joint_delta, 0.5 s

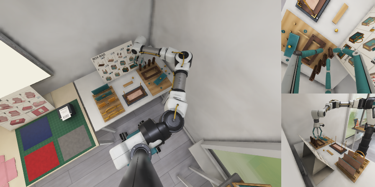R joints 91 51 -106 86 92 -75 27, 627 -377 153, -1 1 -100, 99 12 0, 40, tips 0 -26 200, 23 13 199, -22 13 199. Torso joints 462. Base. Camera 28 -38 1155, 31 -18 -93, -50 -87 0

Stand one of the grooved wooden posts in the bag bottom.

R488472509424510500518501t500500500i500500500m500500500 B500500500
